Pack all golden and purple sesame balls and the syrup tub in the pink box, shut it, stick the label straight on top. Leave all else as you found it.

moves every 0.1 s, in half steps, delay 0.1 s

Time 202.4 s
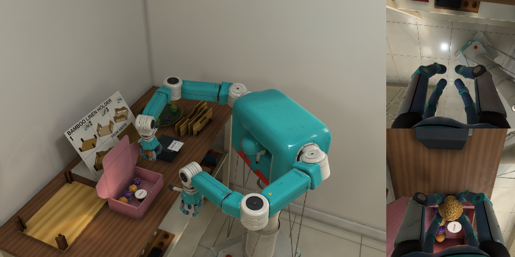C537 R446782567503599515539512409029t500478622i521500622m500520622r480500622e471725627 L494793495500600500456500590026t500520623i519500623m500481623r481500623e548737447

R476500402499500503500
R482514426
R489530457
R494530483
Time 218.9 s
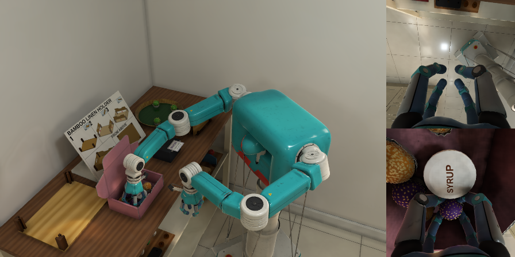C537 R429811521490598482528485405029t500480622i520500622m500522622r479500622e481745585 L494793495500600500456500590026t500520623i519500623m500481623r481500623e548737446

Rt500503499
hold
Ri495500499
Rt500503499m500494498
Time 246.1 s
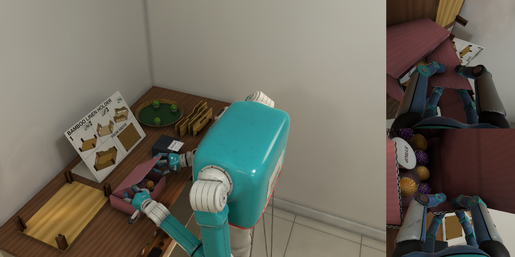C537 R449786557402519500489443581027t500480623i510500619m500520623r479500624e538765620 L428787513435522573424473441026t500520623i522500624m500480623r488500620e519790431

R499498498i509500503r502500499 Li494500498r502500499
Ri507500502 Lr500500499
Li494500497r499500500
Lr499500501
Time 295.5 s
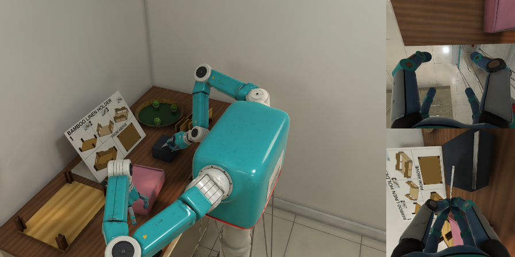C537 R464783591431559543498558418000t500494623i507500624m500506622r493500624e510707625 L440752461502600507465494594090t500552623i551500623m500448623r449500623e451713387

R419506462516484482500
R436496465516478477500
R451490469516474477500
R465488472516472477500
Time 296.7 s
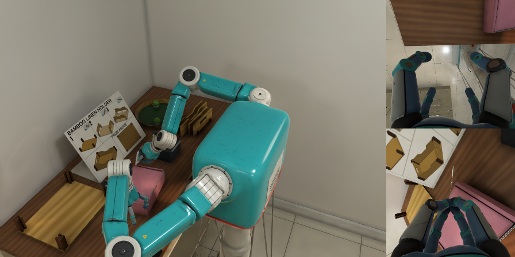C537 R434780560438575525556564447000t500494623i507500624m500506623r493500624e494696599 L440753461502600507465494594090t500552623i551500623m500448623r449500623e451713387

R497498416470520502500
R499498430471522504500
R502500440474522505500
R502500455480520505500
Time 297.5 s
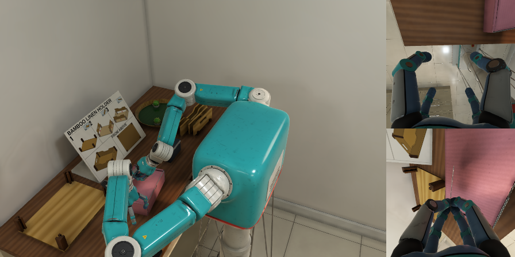C537 R433781534440578514538544418000t500494623i507500624m500507623r493500624e489706587 L440753461503600507465494594090t500552623i551500623m500448623r449500623e451713387

hold
R502512499499504498500
R502526499500506496500
R502532499499506494500
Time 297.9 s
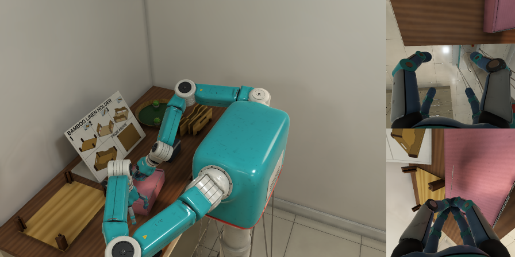C537 R433782534440579514537543418000t500494623i507500624m500507623r493500624e489707587 L440753461503600507465494594090t500552623i551500623m500448623r449500623e451713387

R501530497499506492500
R504524498496504486500
R505518498494502481500
R506514499493500475500i482500488m500490495
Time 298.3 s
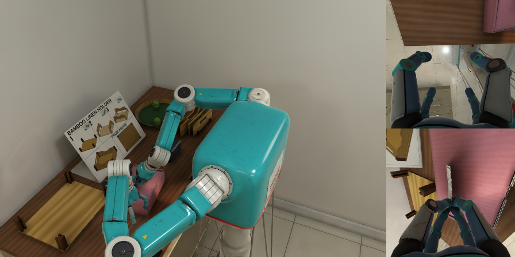C537 R433788534445582516536541416000t500494623i507500624m500507623r493500624e489712585 L440753461503600507465494594090t500552623i551500623m500448623r449500623e451713387

R505512498491500469500
R502510499489500466500
R500510500489500466500
R498508501489500466500
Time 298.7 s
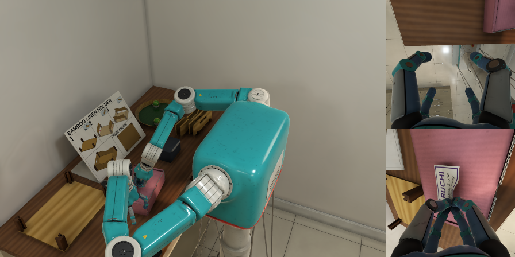C537 R435792533466593510543525413000t500494623i507500624m500507623r493500624e489715585 L440753461503600507465494594090t500552623i551500623m500448623r449500623e451713387

R498508501490500467500
R497506499491500471500
R497504499493500475500
R498502501494500481500
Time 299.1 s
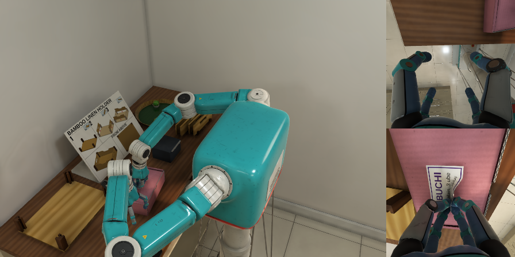C537 R434795533490599503547508412000t500494623i507500624m500507623r493500624e489720581 L440753461503600507465494594090t500552623i551500623m500448623r449500623e451713387

R501502502495500489500
R503500501498500495500
hold
hold
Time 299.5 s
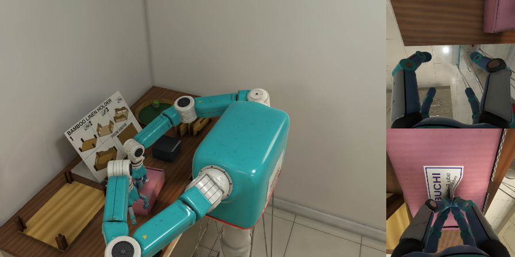C537 R434795533500600500547500412000t500494623i506500624m500507623r493500624e489722578 L440753461503600507465494594090t500552623i551500623m500448623r449500623e451713387

R500498500
hold
R500502500500500496500
R500506500499500492500
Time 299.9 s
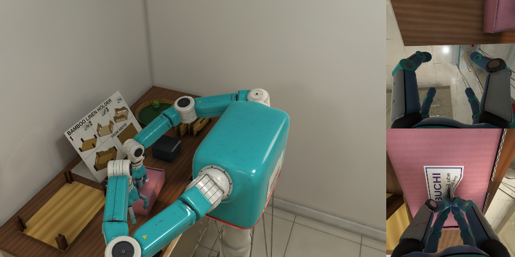C537 R434795533500600500547500412000t500494623i507500624m500507623r493500624e489722578 L440753461503600507465494594090t500552623i551500623m500448623r449500623e451713387

R500508500497500493500
R501510502498500495500
hold
hold
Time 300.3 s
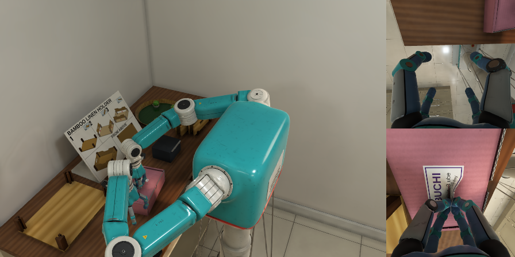C537 R434796533505600498547496412000t500494622i506500623m500507623r493500624e489724575 L440752461502600507465494594090t500552623i551500623m500448623r449500623e451713387

Rt500500501i500500499m500503500r501500500
R503508501t500500501i503500500r501500500
Rt500501500r501500500
Rt500502498i503500500m500503500
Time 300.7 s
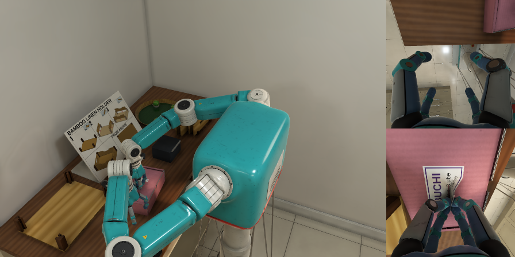C537 R434796533505600498547496412003t500493624i507500623m500509623r493500624e489724575 L440753461503600507465494594090t500552623i551500623m500448623r449500623e451713387

hold
Ri503500500m500503500
Rt500502499m500503500
Ri503500500m500503500
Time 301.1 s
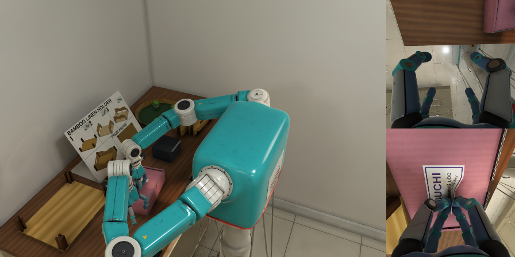C537 R434796533505600498547496412006t500493623i509500622m500512623r493500624e489724575 L440753461503600507465494594090t500552623i551500623m500448623r449500623e451713387

hold
hold
R501506502499500494500
R501506502499500487500
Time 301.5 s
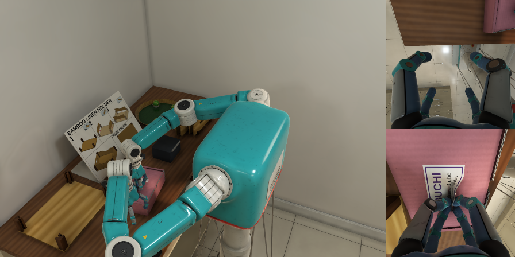C537 R434796533505600498547496412009t500493623i510500622m500515623r493500624e489724575 L440753461503600507465494594090t500552623i551500623m500448623r449500623e451713387

hold
Ri503500500m500503500
hold
hold
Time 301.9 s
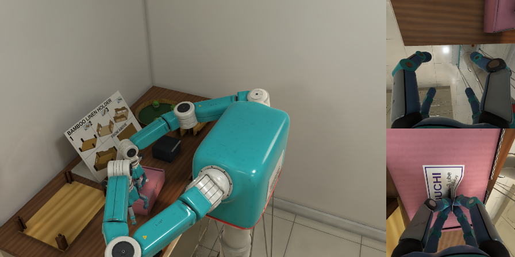C537 R434796533510599497547493412009t500493623i511500622m500515623r494500623e489725571 L440753461502600507465494594090t500552623i551500623m500448623r449500623e451713387

Ri503500500m500503500
Ri504500501m500503500
Ri505500501m500504500
hold
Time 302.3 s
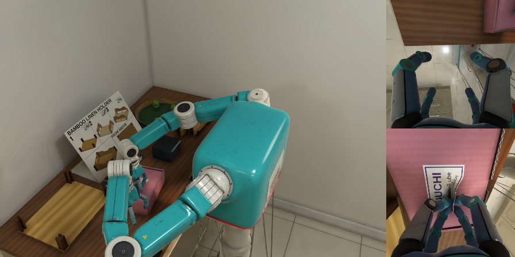C537 R434796533510599497547493412013t500493623i513500621m500519623r494500623e489725571 L440753461502600507465494594090t500552623i551500623m500448623r449500623e451713387

hold
hold
hold
hold
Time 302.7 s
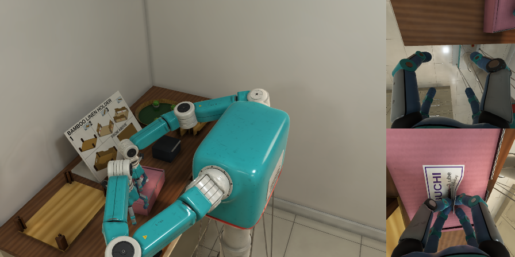C537 R434796533510599497547493412015t500493623i514500622m500521623r494500623e489725571 L440753461502600507465494594090t500552623i551500623m500448623r449500623e451713387

Ri506500502m500505501
hold
Ri506500502m500505501
Ri506500502m500505501
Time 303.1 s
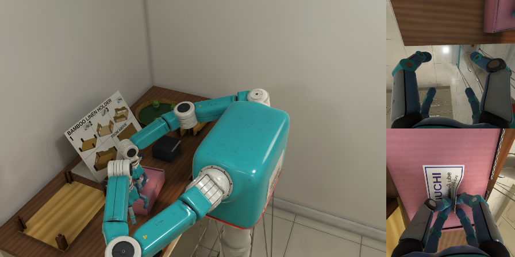C537 R434796533510599497547493412019t500493623i518500623m500525624r494500623e489725571 L440753461502600507465494594090t500552623i551500623m500448623r449500623e451713387

Ri506500501m500505500
Ri505500501m500504500
Ri505500501m500504500
Ri505500500m500505500
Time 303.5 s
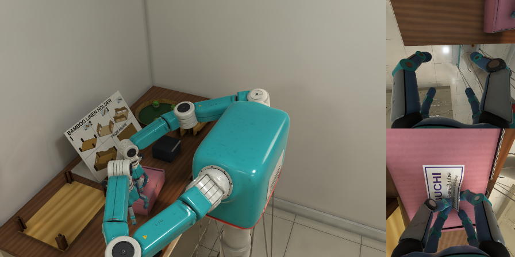C537 R434796533510599497547493412024t500493623i524500624m500530624r494500623e489725571 L440753461502600507465494594090t500552623i551500623m500448623r449500623e451713387

R503508503499500498500i505500500m500505500
Ri505500500m500505500
Ri505500500m500505500
Ri505500500m500505500
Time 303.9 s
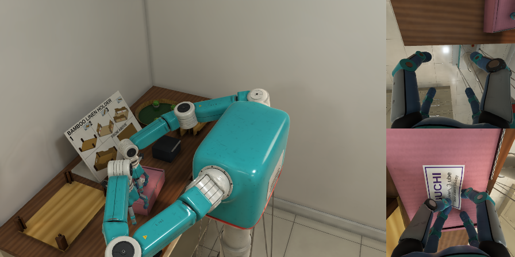C537 R434796533510599497547492412028t500493623i529500625m500534624r494500623e489725571 L440752461502600507465494594090t500552623i551500623m500448623r449500623e451713387

Ri505500500m500505500
Ri506500500m500505500
Ri506500500m500505500
Ri506500500m500505500
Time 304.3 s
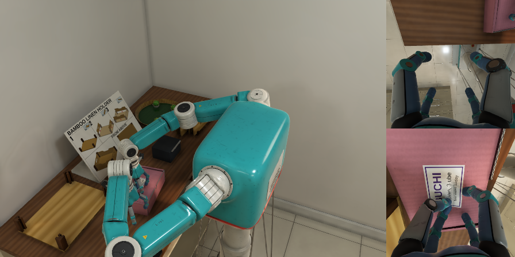C537 R434796533510599497547492412035t500493623i536500625m500541624r494500623e489725571 L440753461502600507465494594090t500552623i551500623m500448623r449500623e451713387

Ri506500500m500505499
Ri506500500m500504499
Ri505500500m500504499
Ri505500499m500505499
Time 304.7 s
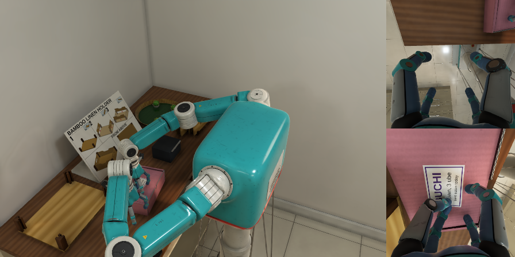C537 R434796533510599497547492412040t500493623i543500625m500546624r494500623e489725571 L440753461502600507465494594090t500552623i551500623m500448623r449500623e451713387

Ri505500499
Ri505500499
Rm500501500
Ri503500500
